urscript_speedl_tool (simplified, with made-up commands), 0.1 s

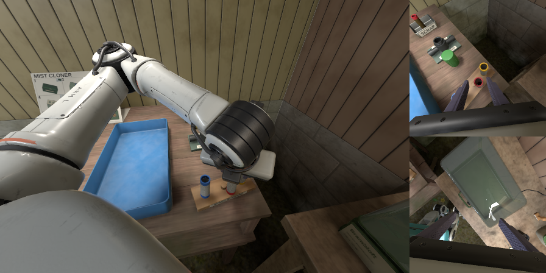R 466 139 -93, 0 100 0, 82 0 -58, 128. L 85 323 253, 17 87 47, 94 0 -35, 52. Base. Head 35 38. Camera 1322, 0 62 79, 100 0 0

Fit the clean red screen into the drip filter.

right: speedl(in_tool([0.000, 0.000, 0.000, 0.00, 0.00, 0.00]), a=5)
right: rq_move(0)
left: speedl(in_tool([-0.005, -0.004, 0.022, 0.00, 0.00, 0.00]), a=5)
left: rq_move(151)
set_base([0.000, 0.000, 0.00])
set_head([0.00, 0.00])
